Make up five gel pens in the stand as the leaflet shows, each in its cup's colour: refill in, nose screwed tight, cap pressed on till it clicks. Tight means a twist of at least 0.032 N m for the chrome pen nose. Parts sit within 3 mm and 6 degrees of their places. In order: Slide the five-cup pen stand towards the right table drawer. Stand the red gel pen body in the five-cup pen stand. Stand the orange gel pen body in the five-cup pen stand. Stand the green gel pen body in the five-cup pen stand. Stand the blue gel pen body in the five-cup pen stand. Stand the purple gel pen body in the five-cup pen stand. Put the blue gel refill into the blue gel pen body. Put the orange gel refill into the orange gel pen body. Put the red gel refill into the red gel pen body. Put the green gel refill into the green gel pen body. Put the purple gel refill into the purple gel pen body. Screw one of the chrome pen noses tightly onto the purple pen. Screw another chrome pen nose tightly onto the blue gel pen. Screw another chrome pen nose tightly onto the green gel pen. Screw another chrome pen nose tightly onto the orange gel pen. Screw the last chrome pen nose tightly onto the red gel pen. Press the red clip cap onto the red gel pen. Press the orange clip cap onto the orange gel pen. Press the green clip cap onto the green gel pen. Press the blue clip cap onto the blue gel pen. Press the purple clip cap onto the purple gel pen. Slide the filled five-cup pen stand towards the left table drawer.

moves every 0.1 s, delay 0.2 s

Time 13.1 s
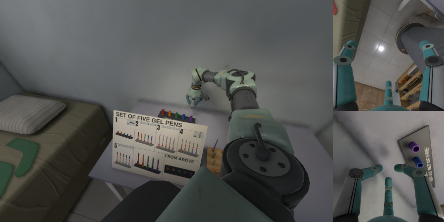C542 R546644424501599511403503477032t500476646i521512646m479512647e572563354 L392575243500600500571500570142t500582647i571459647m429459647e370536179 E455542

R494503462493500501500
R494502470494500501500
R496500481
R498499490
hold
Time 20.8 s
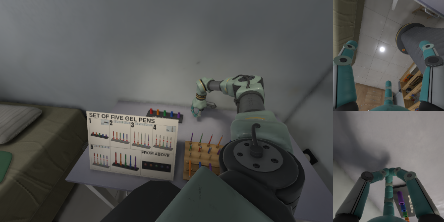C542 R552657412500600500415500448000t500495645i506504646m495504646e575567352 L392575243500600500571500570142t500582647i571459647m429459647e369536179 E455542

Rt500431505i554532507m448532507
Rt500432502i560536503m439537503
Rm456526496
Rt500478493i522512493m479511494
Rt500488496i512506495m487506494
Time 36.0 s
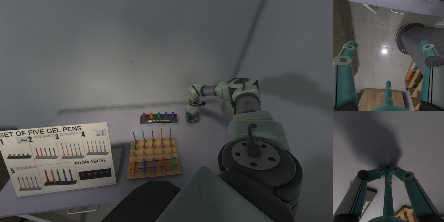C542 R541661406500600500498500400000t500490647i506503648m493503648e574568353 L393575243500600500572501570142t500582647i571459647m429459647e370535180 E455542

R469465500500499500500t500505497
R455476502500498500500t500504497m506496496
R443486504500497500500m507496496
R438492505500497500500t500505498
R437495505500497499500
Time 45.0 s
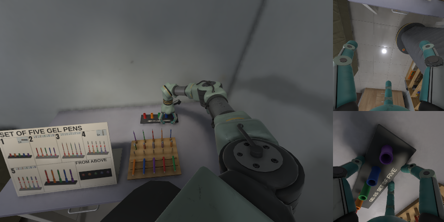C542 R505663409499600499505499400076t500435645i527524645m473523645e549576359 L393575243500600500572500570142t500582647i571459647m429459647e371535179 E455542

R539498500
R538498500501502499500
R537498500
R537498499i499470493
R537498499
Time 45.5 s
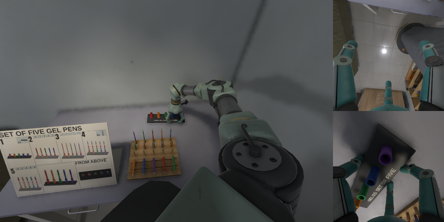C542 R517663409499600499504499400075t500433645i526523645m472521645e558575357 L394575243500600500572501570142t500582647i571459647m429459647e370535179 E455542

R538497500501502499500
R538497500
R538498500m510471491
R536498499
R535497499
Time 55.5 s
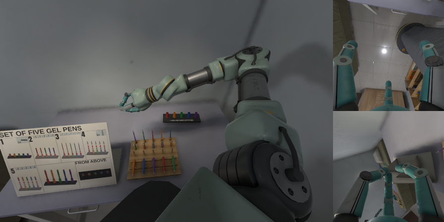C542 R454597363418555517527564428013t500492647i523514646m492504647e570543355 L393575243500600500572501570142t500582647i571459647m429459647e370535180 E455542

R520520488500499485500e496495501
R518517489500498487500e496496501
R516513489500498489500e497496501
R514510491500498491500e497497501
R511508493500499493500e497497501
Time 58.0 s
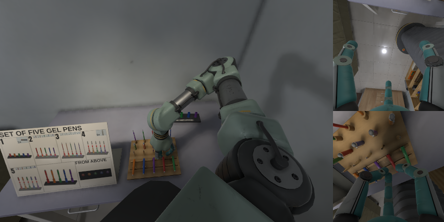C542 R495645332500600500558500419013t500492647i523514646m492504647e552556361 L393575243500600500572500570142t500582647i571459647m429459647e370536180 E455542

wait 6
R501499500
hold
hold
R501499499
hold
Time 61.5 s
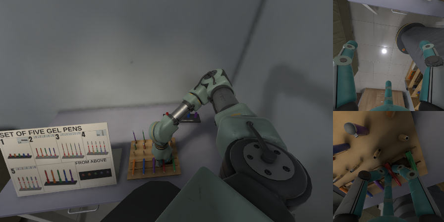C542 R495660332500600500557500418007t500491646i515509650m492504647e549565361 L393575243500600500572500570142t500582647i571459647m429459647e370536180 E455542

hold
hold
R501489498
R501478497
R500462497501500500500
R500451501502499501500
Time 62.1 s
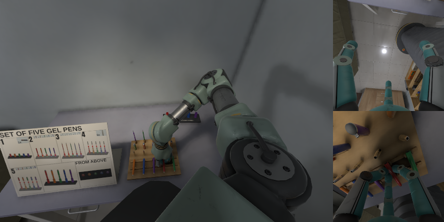C542 R495658332500600500557500418007t500492647i515509650m492504647e549564361 L393575243500600500572501570142t500582647i571459647m429459647e370536180 E455542

R500446515507498502500
R501448531513497504500
R501453545518495506500
R502457553522494507500
R503461557525494508500
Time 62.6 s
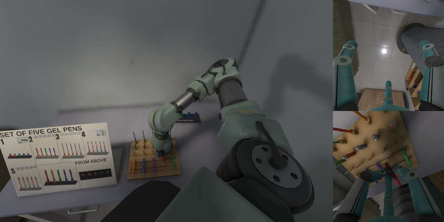C542 R495639338497600509559510420007t500493647i515509650m492504647e557552360 L393575243500600500572500570142t500582647i571459647m429459647e370536180 E455542

R504464558527493509500
R505468558528493510500
R506472557529493510500
R507478557531493511500
R508483557532492511500
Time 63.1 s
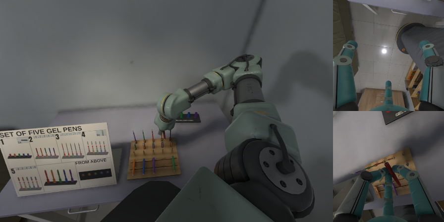C542 R496624363482589543563544436007t500493647i515509650m492504647e573551355 L393575243500600500572500570142t500582647i571459647m429459647e370536180 E455542

R509491556532492511500
R509497554532492511500
R509505550532492511500
R509511547532492511500
R509519545531492511500e497523500
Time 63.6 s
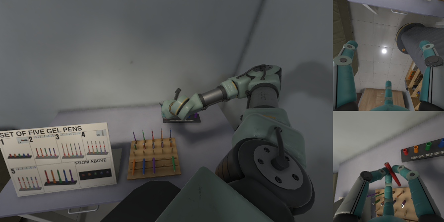C542 R498618389465558574559575470007t500493647i515510650m492504647e585558348 L393575243500600500572500570142t500582647i571459647m429459647e370536180 E455542

R509526543530491510500e483528507
R508534541529491510500
R506540538527491509500
R503539526520493507500
R501535513512496505500
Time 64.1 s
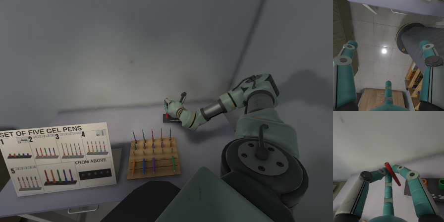C542 R502626409451515586548587512007t500493647i515510650m492504647e578569351 L393575243500600500572501570142t500582647i571459647m429459647e370536180 E455542

R500523503
hold
R501503498501500500500
R500500498
R500499499
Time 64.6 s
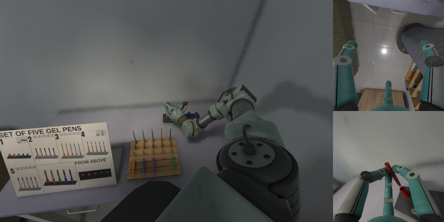C542 R502637414446500584542587527007t500493647i515510650m492504647e571578352 L393575243499600500572501570142t500582647i571459647m429459647e370535180 E455542

hold
hold
hold
R500504499500500498500
R499510500500500497500
R499516500500500497500
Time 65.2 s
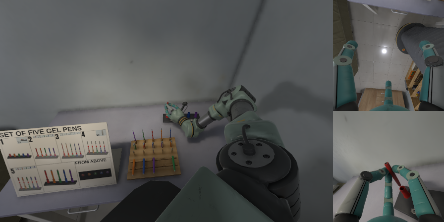C542 R502637414446500584542586527007t500493647i515510650m492504647e571578352 L393575243500600500572501570142t500582647i571459647m429459647e370535180 E455542

R500518500
R500519499
R500519498
R500518498
R500515498
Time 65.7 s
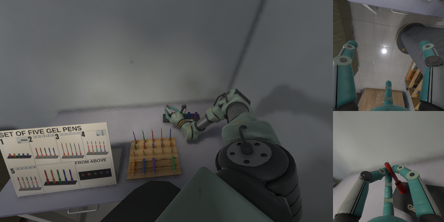C542 R502645414446501584545585527007t500493647i515510650m492504647e567583352 L393575243500600500572501570142t500582647i571459647m429459647e370535180 E455542

R501510499
hold
hold
hold
Rt500499500i505503500m501499499
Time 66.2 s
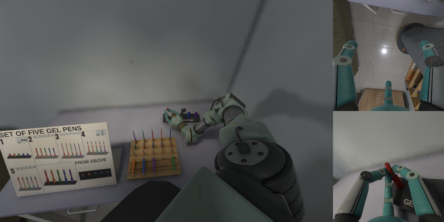C542 R502650414446501584545585527007t500493647i515510650m492504647e565587351 L393575243500600500572501570142t500582647i571459647m429459647e370535180 E455542

Ri511506500m502499498
R500498499t500498500i511506500
Rt500500499m503499497
Ri500500501m504499498
Rt500501500i496498500
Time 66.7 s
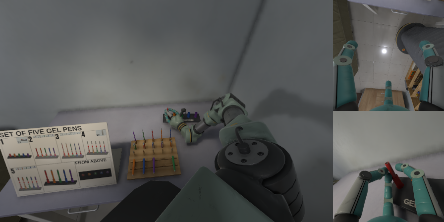C542 R502650414446502584545585527015t500491647i525515650m493504646e565587352 L393575243500600500572501570142t500582647i571459647m429459647e370535180 E455542

Ri495497500m504500500
Ri496498500m504500501
Rm504501501
hold
Rm503501499
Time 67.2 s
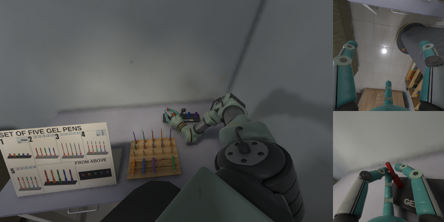C542 R502650414446502584545585527011t500491647i520513651m493504648e565587352 L393575243500600500572501570142t500582647i571459647m429459647e370535180 E455542

Rm502500498
Rm501501497
Rm498502498
R500494497m498502498
R500486493m499501498
R501473491m501500499e513481502
R502458490i501500499m501499501e520470502
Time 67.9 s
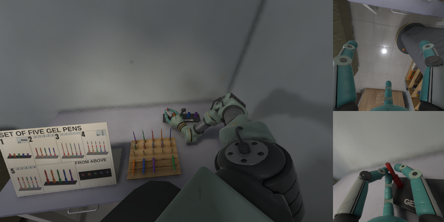C542 R502649414446502584545585527012t500492647i520513651m492505645e566586352 L393575243500600500572501570142t500582647i571459647m429459647e370535180 E455542

R501447489499500499500i502500497
R499440486496501498500i503501498
R492442477491502497500i503501498m501499501
R484450465484504495500
R475462454478506493500i501500499
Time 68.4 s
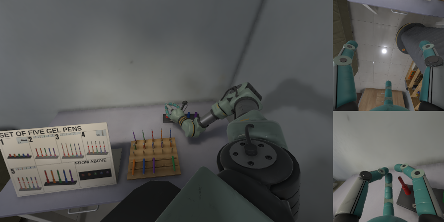C542 R502629409448506585547585522013t500492647i522513648m493505646e578571351 L393575243499600500572501570142t500582647i571459647m429459647e370536180 E455542

R470474447474507492500i501500499
R467485443471507491500e481488512
R467494441470507490500e466489519
R467500441469507489500
R468506441469507489500
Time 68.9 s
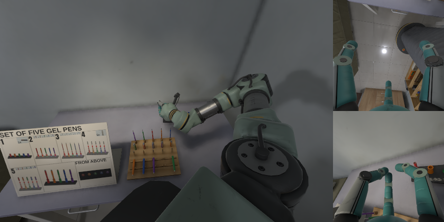C542 R490619388459542581556582486013t500491647i523513647m493504647e577563352 L393575243499600500572501570142t500582647i571459647m429459647e370536180 E455542

R468509442469507489500
R468512443470508489500
R468514444470508489500
R469517445470509489500
R469518445470509489500e435489507
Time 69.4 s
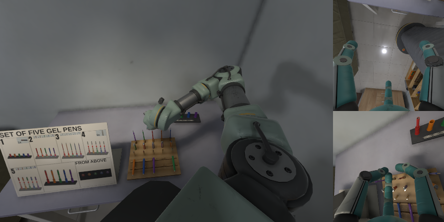C542 R477625364475578557563558449013t500491647i523513647m493504647e552560361 L393575243499600500572501570142t500582647i571459647m429459647e370536180 E455542

R470520445470508490500
R470521446471508490500
R471523448471508490500
R473527452474507491500
R478532460478506493500
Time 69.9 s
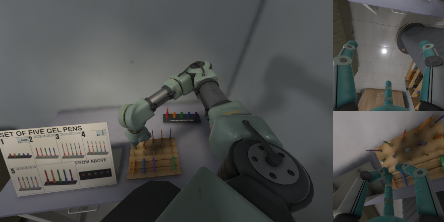C542 R464634341493597521562521424013t500491647i523513647m493504647e528559362 L393575243500600500572501570142t500582647i571459647m429459647e370536180 E455542

R484534471484504496500
R492532484
R498525493
R501514498499500500500
hold
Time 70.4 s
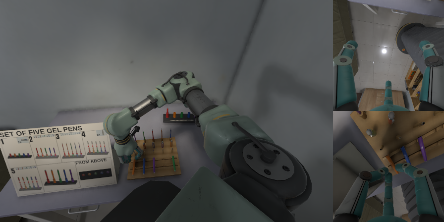C542 R458648329500600500558500418013t500491647i523513647m493504647e518568360 L393575243500600500572500570142t500582647i571459647m429459647e370536180 E455542

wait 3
R501499500
hold
hold
R501505500
R501511500
R501519500
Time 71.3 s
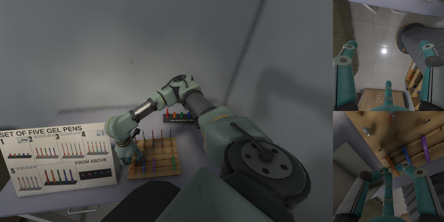C542 R458649329500600500558499418013t500491647i523513647m493504647e518570360 L393575243500600500572500570142t500582647i571459647m429459647e370536180 E455542

R501523500
R501522500
R501518500501500501500
R501510500
hold
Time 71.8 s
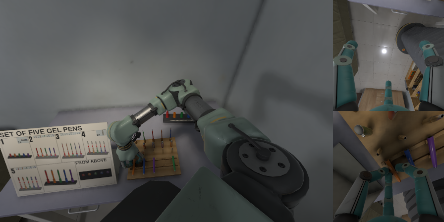C542 R458658329500600499558499418013t500491647i523513647m493504647e518576358 L393575243500600500572500570142t500582647i571459647m429459647e370536180 E455542

hold
Rt500501500
hold
hold
Rt500501499
Ri492496500
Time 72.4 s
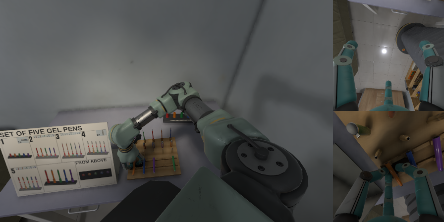C542 R458660329500600500558500418013t500492647i523513647m493505647e518577358 L393575243500600500572500570142t500582647i571459647m429459647e370536180 E455542

Ri490494501
Rt500500499i489494500
Ri490494499
Ri486492496
Ri485492495m501500499
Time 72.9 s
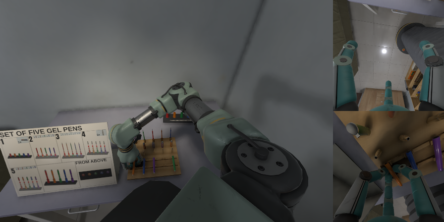C542 R458660329500600500558500418008t500492646i516509649m493504647e518577358 L393575243500600500572500570142t500582647i571459647m429459647e370536180 E455542

Rt500501501
Rt500502501m503501498
Rt500503501
Rm505501499
hold
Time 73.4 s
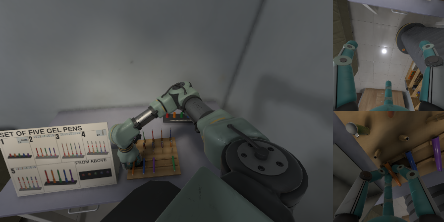C542 R458659329500600500558500418007t500492647i515509650m492504646e518577358 L393575243500600500572500570142t500582647i571459647m429459647e370536180 E455542

hold
hold
hold
hold
hold
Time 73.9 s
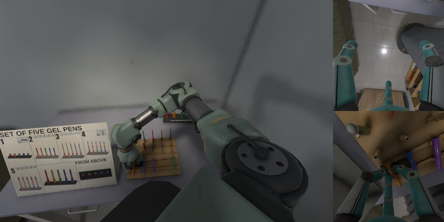C542 R458659329500600500558501418007t500492648i515509650m492504647e518577358 L393575243500600500572500570142t500582647i571459647m429459647e370536180 E455542

hold
hold
R501490498
R501478497
R501461495
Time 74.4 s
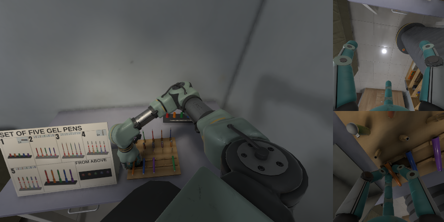C542 R458659329500600500558500418007t500492648i515509650m492504647e518576358 L393575243500600500572500570142t500582647i571459647m429459647e370536180 E455542

R504450496501500500500
R511446508507499502500
R519448522513497504500
R526454535518496506500
R530458543521495507500
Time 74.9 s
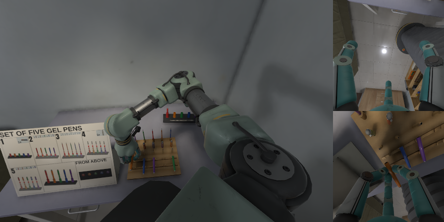C542 R461640331497600507559507419007t500492648i515509650m492504647e521563361 L393575243500600500572500570142t500582647i571459647m429459647e371536180 E455542

R532463548524495507500t500500497m502500499
R533466551525495508500t500500495
R534470553526495508500t500501494m504501498
R534473554527494508500t500503494m506503497
R536478555528494508500t500505498m507505497
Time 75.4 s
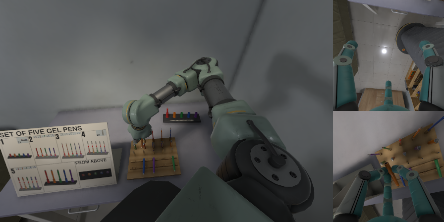C542 R473625352485591538562539432007t500490645i514508650m491502647e541554362 L393575243500600500572500570142t500582647i571459647m429459647e370536180 E455542

R537483555528494509500t500506501m508506497
R539489555528494509500
R540494554529494509500
R540500553530494509500
R541505552530494509500t500497502m500496501
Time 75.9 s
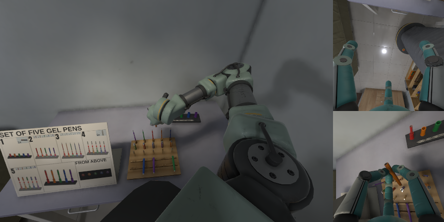C542 R488618376471567568560569459006t500494645i515510651m493506646e570559356 L393575243500600500572500570142t500582647i571459647m429459647e370536180 E455542

R540510551529493509500t500495504m500494502
R540515550529493509500t500494504m501493501
R539522549528493509500m504497500
R538528547527493508500t500502499m508502498
R534532544525493507500t500508495m512509496e485522506
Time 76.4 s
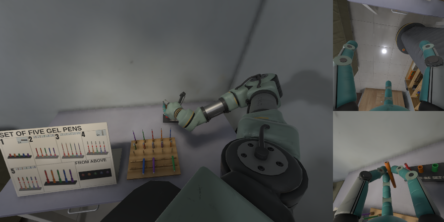C542 R504621399458529586551586496009t500487650i512507649m489498648e586564347 L393575243500600500572500570142t500582647i571459647m429459647e370536180 E455542

R528534539522494507500e475528510
R518532526515495505500e473529510
R509529513508497503500t500503499m502504498e477526507
R504518503t500503499m502503497
Rm502503497
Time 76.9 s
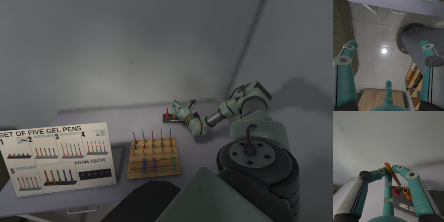C542 R515635414450501587543587524007t500492647i515509650m493504647e579574349 L393575243500600500572501570142t500582647i571459647m429459647e370535180 E455542

R501501499m504502497
Rm505502498
Rm507501500
hold
hold
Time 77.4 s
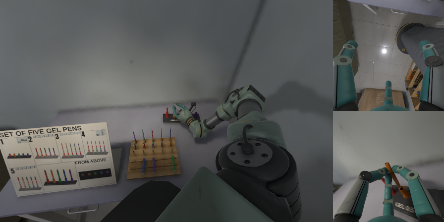C542 R515637414450500587543587525007t500492647i514510650m492504646e577576350 L393574243499600500572501570142t500582647i571459647m429459647e370535180 E455542

hold
hold
hold
R498504499501500498500
R497509499502500496500
R497515499
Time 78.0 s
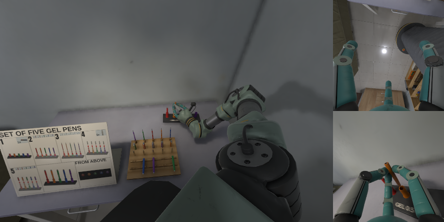C542 R515637414450500587544587525007t500492647i514509650m492504647e577576350 L393575243499600500572501570142t500582647i571459647m429459647e370535180 E455542

R499517500
R500519499
R500519499500500499500
R501518498
R500515498
